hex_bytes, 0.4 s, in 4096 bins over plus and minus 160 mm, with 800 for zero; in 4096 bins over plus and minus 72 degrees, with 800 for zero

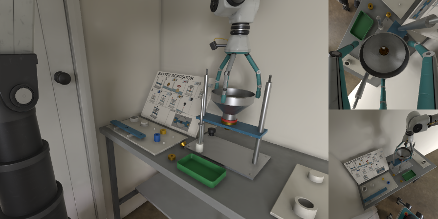R 249 165 661, 0 100 0, 60 0 80, 164, tips 0 -88 199, 76 45 200, -77 44 200. Base. Camera 402, 0 32 95, 100 0 0

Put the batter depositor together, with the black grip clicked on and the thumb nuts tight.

8057FE6A88008008000FC800800800800800800800800800800800800
